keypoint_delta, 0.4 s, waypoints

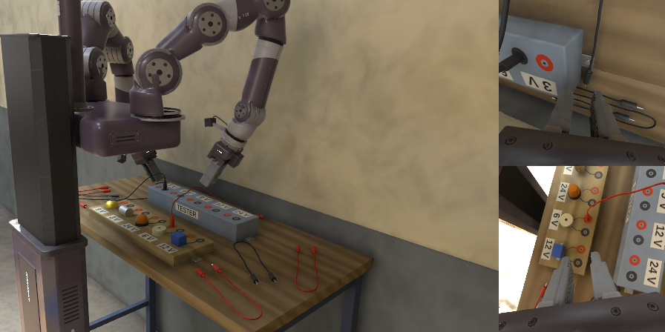R -97 325 1113, -47 87 18, 37 1 93, 27. L -334 451 1538, 48 88 5, -60 29 75, 27. Base. Camera 1348, 1 25 97, 100 -5 0

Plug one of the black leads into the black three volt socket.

R500500499500500501500500501 L497509498502498502504497505
